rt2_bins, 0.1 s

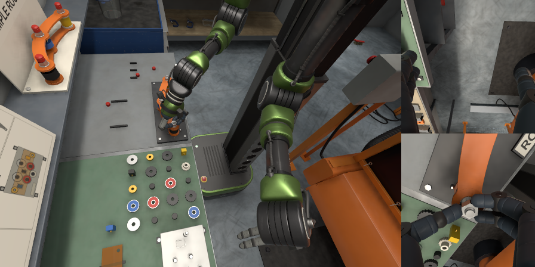R 362 93 68, -4 -3 -100, -82 -57 5, 10, tips 0 -14 128, 12 12 130, -12 14 130. L 161 541 130, 3 8 -100, -100 7 -2, 126, tips 0 75 145, 12 -74 147, -12 -74 147. Base. Camera 419 519 702, -21 -49 -84, -97 20 12

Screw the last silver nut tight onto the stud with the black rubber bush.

0 128 128 128 128 128 89 255 128 127 128 128 129 128 128 129 128 128 128 128 128 128 128 0 128 128 128 128 128 128 128 128 128 128 128 128
